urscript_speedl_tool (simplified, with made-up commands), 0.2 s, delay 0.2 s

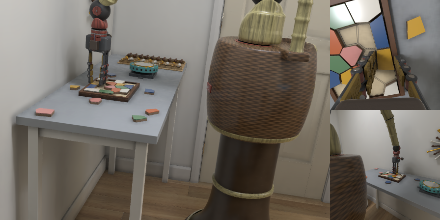R -241 417 1636, 0 100 1, -96 0 30, 40. Base. Camera 457, 3 30 95, 99 -10 0

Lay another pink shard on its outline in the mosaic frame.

speedl(in_tool([0.094, -0.045, -0.043, 0.00, 0.01, -0.09]), a=5)
rq_move(147)
set_base([0.000, 0.000, 0.00])
